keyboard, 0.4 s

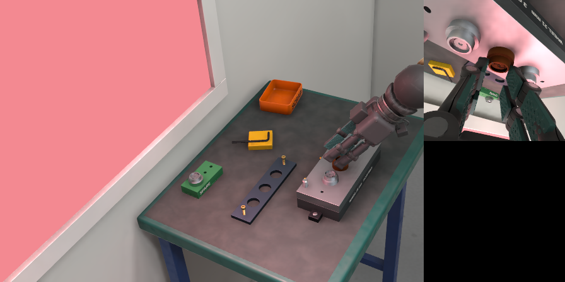R 164 855 981, -64 76 13, -19 0 -98, 28. Camera 1746, -8 62 78, 99 13 0

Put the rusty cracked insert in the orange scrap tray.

> r4 w1 x28
